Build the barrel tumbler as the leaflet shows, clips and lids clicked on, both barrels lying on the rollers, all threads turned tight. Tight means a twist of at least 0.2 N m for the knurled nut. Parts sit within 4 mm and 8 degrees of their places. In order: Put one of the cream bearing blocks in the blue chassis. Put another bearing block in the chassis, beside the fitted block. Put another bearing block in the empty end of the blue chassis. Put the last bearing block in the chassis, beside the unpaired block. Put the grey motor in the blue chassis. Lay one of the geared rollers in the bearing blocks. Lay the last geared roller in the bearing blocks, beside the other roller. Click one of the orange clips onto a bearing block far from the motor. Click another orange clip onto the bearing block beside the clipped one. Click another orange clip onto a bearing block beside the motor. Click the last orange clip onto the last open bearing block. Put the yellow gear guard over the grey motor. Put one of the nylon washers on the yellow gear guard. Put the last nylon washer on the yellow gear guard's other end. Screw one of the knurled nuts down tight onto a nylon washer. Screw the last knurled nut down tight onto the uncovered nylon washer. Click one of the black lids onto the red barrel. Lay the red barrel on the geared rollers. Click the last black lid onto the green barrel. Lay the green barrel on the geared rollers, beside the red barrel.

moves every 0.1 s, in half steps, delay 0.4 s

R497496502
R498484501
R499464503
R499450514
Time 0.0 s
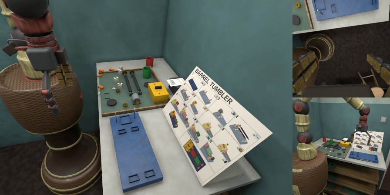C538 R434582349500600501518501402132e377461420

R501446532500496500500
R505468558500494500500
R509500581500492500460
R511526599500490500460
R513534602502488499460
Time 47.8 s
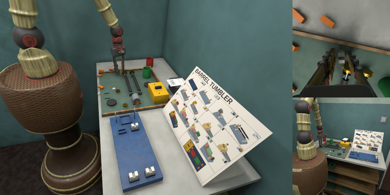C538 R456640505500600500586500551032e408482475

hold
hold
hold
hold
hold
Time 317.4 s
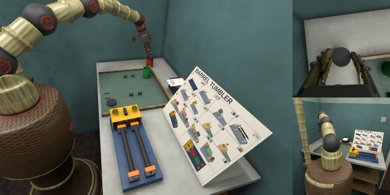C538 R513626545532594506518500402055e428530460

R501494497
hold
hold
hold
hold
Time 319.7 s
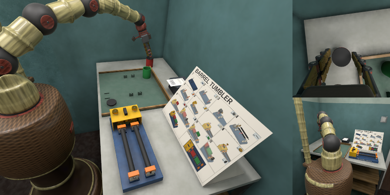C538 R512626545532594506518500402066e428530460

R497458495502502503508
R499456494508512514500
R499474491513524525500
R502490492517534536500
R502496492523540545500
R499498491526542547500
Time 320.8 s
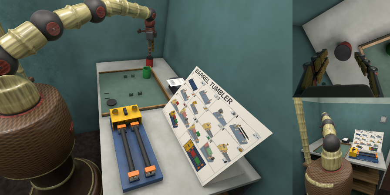C538 R513619544500598519480519404075e441537454

R498496489529546548500
R498494489531544547500
R498492489531544547500
R499494491530542545500
R500496493527538540500
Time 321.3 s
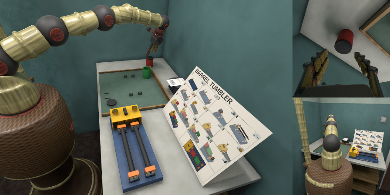C538 R513619543475586544440522423075e449541446

R500498493522530533500
R501506495515520521500
R500512496509510511500
R496510498
hold
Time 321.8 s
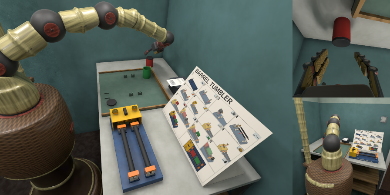C538 R514618542468557576409505459075e454536435

hold
hold
R497510499500492500500
R499528503500486500500
R499548503500484500500
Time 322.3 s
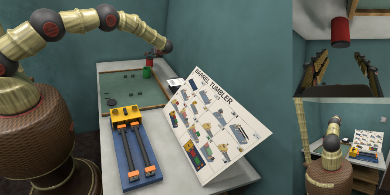C538 R514621542470550581406500465075e455538434

R499552503502486499500
R495552499503492501500
R493546497
R494534494500500500500
R495522496
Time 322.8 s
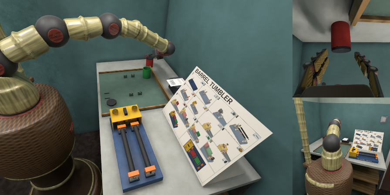C538 R515628543462551577410500456075e459554437

R496510498
hold
R495496496
R494496494500500500472
hold
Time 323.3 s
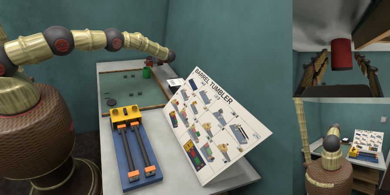C538 R514639543460550576411500454075e459563437

hold
hold
hold
hold
hold
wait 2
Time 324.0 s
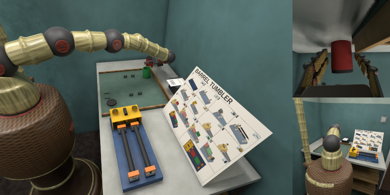C538 R514639543460550576411500454075e459564437

hold
hold
hold
hold
hold
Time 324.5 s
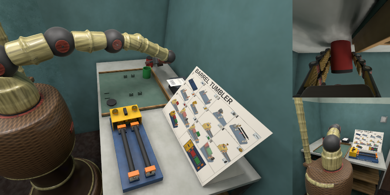C538 R514639543460550576411500454058e459564437

R495472496
R495446496
R498412497502500499500
R497398490501498497500
R492404467502494487500
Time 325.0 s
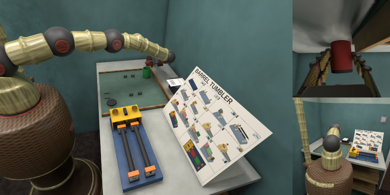C538 R514639543460550576411500454057e459562437

R489424439504488476500
R486452411508482463500
R486474392508476455500
R483488384507474454500
R485490383507474454500
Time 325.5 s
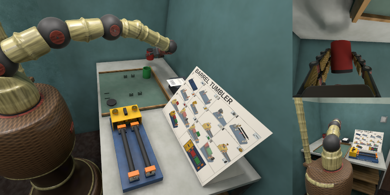C538 R514618539462552577412506452057e457538433

R484490386507472454500
R484488386504472453500
R484488386503470454500
R484486386502470457500
R484486386502468457500
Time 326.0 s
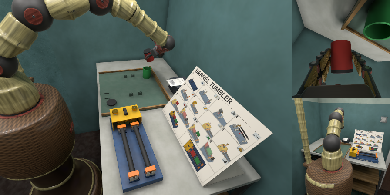C538 R510613512470559575433543439057e450513418

R484486386502468457500
R484488386501466460500
R484488386499466461500
R486488384499464461500
R486488384499462461500
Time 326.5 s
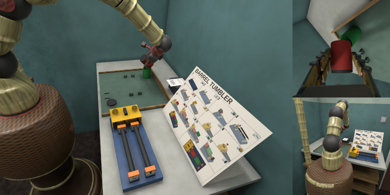C538 R506610482477567571473565429057e442498403

R484488386499462463500
R484490386500462465500
R484492386500462465500
R485494383498460466500
R485494383498460466500
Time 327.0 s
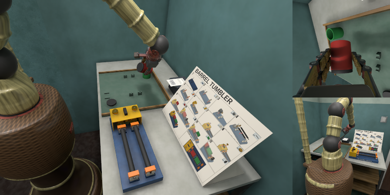C538 R502608453482573565520568429057e433489390

R484496386498460466500
R484498386497458469500
R484500386498458471500
R486502384498458471500
R486504384498456471500
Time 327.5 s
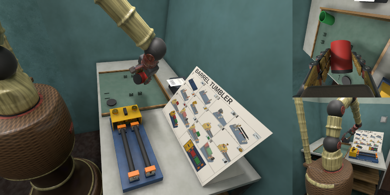C538 R498606424485578560562555444057e426485378

R484506386497456472500
R484508386498456473500
R484510386501454474500
R484512386501454474500
R484514386499454475500
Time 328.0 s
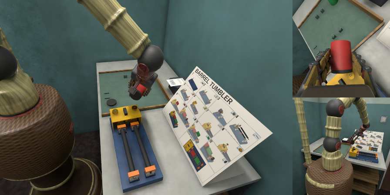C538 R494607394486582555591533474057e423484367

R485514390500456477500
R486526408500462481500
R489538427500470484500
R493542458498482489500
R497536483
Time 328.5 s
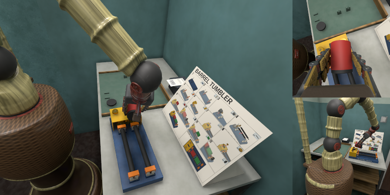C538 R490610365485585550599510512057e423486356

R499522498497498499500
hold
hold
hold
hold
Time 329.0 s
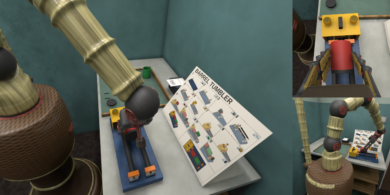C538 R489620352485586548595500530057e426491350

hold
R498498504
R499500505
hold
hold
hold
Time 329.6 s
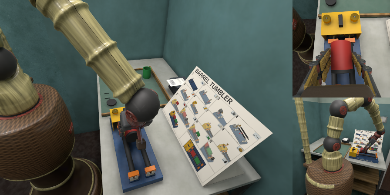C538 R489620352485587547595500530057e426492350

R498504504
R497514507
R497518507
R499516505
R498512504
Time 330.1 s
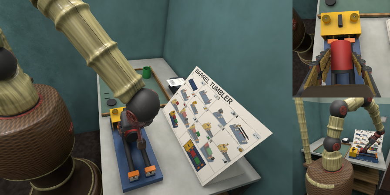C538 R489621352485587547595500530057e427492351

R497508502
R498502501
R498500501499500498500
hold
hold
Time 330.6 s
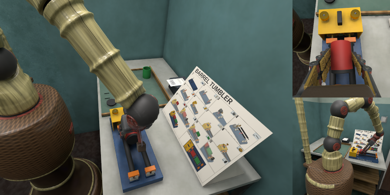C538 R489626353485587548595500530057e428494350

R497498502500500500510
R497498502500500500509
hold
hold
hold
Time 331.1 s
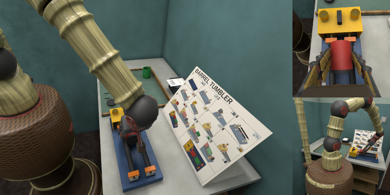C538 R489626353485587548595500530057e429495350

hold
hold
hold
R498476501
R498456504499500498504
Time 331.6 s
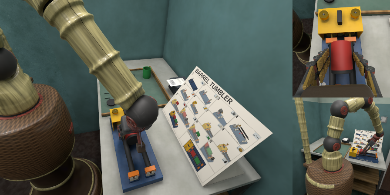C538 R489627353485587548595500530067e429495350

R492436514495496499500
R481434530491492501500
R469448556487484501500
R457470580481478500500
R453484592477476497500
R451490593476476496500
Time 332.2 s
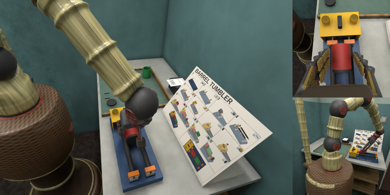C538 R488617355485588545595500532070e423487355

R451496593480474494500
R453500592480474491500
R452508590484474489500
R452514590486474488500
R453522589489472486500
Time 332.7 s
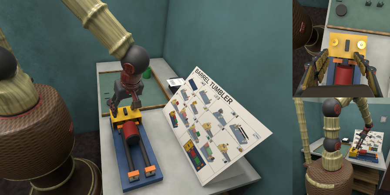C538 R477612376480595524587506549071e410478371

R457526587491472485500
R456532585493474485500
R456534583496474486500
R460540573499476487500
R468542559502480487500
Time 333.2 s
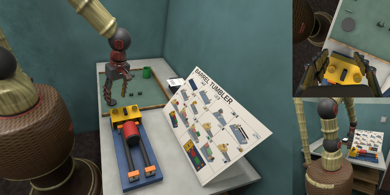C538 R465616400488599505573505568071e398475383

R480538536
R492530514503496498500
R498518501502498499500
hold
hold
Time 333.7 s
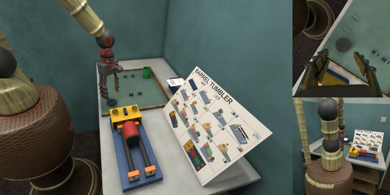C538 R455627419500600499557501582071e396478391

hold
hold
hold
R502496496
R501496495
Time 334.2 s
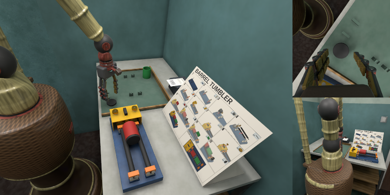C538 R455631420500600500556500583071e397479392

hold
hold
hold
R499512498
R499526498
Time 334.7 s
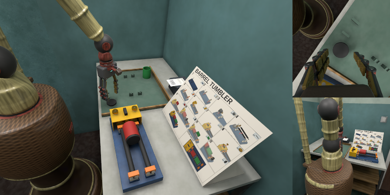C538 R456631420500600500557500582071e397479391

R496536498
R496536498500502500500
R496530498
R498520497
R499508498
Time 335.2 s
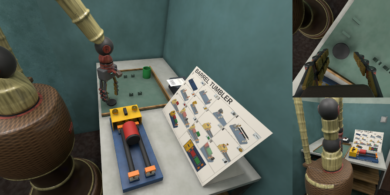C538 R455636420500600500557500582071e401481393

hold
hold
R498498497500500500475
Re517490508
hold
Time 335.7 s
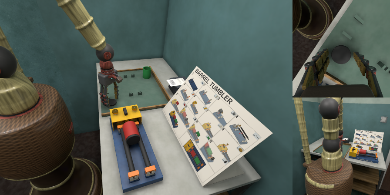C538 R455641420500600500557500582071e404484395

R499496498
hold
hold
hold
hold
hold
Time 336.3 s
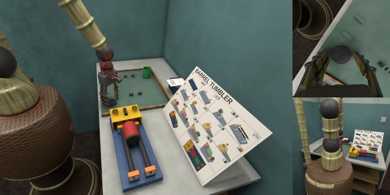C538 R455641420500600499557500582067e405483395

hold
hold
hold
R499476498
R501452502
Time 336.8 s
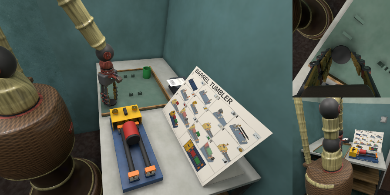C538 R455641420500600499557500582055e405483395

R509432515
R521430534500504500500
R539440561501506502500
R553458580501508502500
R559470590500508500500
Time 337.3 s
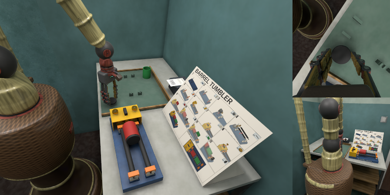C538 R456635421500600500557500582055e400479393

R559474590502508499500
R556472588502508499500
R556470588503508498500
R557470590503508498500
R557472590502510499500
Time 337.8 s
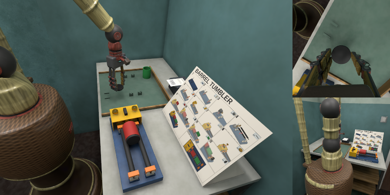C538 R468623439500600499562501578055e406480402

R558472589502510499500
R558474589502508499500
R557472590502508499500
R557472590503508498500
R557472590503508498500
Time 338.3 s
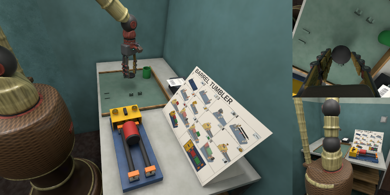C538 R483616463500600499568501573055e416487414

R555474586502508499500
R547488574502508499500
R537508557502506499500
R520524530
R506526510
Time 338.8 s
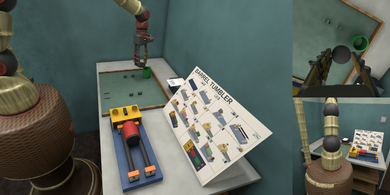C538 R499610488500600499574501568055e427498428

R499516498
hold
hold
R498498497
hold
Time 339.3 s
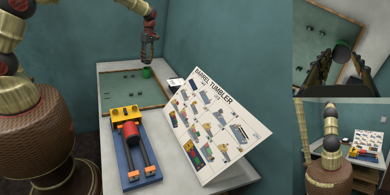C538 R506614499499600499576501565055e431506434

hold
hold
R495494496
hold
hold
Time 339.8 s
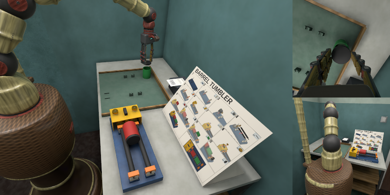C538 R506615499500600500576501565055e432506434

hold
hold
R498508497
R498520497
R500528496
R501526497
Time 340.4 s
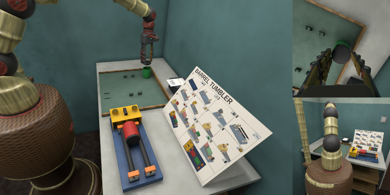C538 R506614498500600500576500565055e431506434

R498520497502500499500
R498516497
R498510497
R498510497
R498510497
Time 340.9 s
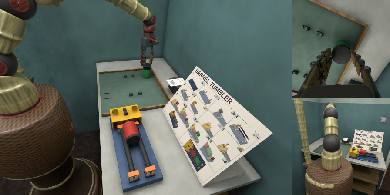C538 R506621498500600499576501565055e433509435

R498510497
R495512496
R495518496
R494522494
R494526494
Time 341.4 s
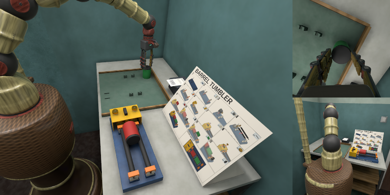C538 R506624498500600500576500565055e433510435

R494528494
hold
hold
R494520494
R495512496
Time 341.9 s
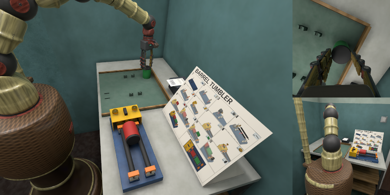C538 R506624498500600500576500565055e434511436

R495504496
R498494497
R498482497
R496468498
R493464500
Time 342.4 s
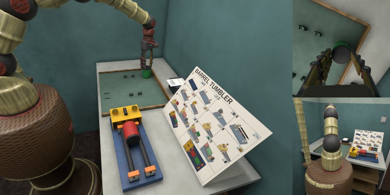C538 R506624498500600500576500565055e434511436

R489474502
R492486502
hold
hold
hold
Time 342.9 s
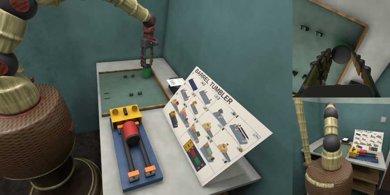C538 R506620498500600500576500565055e432508435

hold
R500508493
R504520491
R502524492
R501516495500500500512
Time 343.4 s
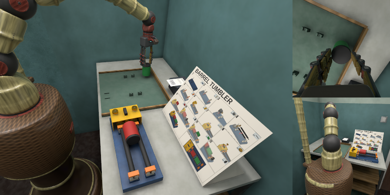C538 R505619499500600500576500565055e432508435

R498508497
hold
hold
hold
hold
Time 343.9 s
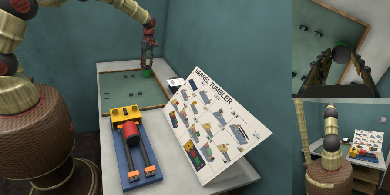C538 R506624498500600500576500565055e433510435

hold
hold
R498476497
R496458498496500498508
R495456499483496492500
R492474498466492483500
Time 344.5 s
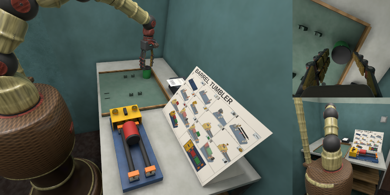C538 R506624498500600500576500565067e433510435

R491488501453488472500
R492494502448484464500
R489496502448480457500
R489494502453478449500
R489492502460474445500
